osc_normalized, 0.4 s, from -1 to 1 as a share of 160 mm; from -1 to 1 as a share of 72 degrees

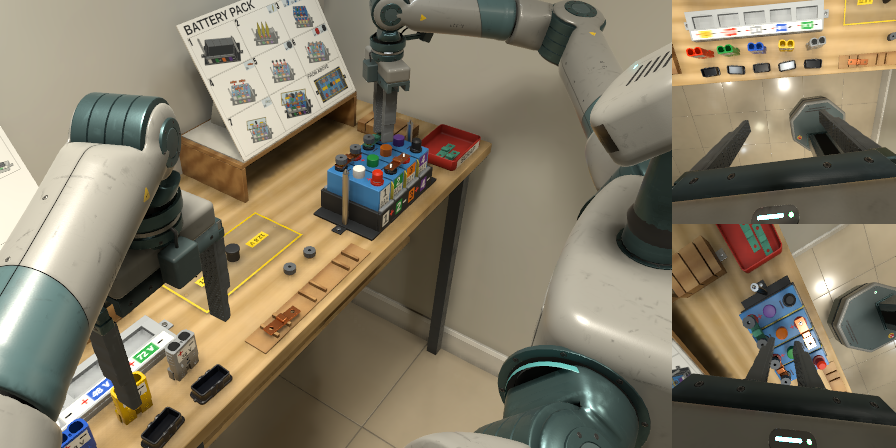R 588 -450 162, -1 0 -100, -76 65 1, 34. L 451 287 292, 0 0 -100, 0 -100 0, 128. Base. Camera 81 565 803, 41 -67 -62, -85 -53 0

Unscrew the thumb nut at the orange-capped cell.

[0.182, -0.072, -0.057, -0.001, -0.003, -0.321, 0.47, 0.000, 0.000, 0.000, 0.000, 0.000, 0.000, -1.00, 0.000, 0.000, 0.000]
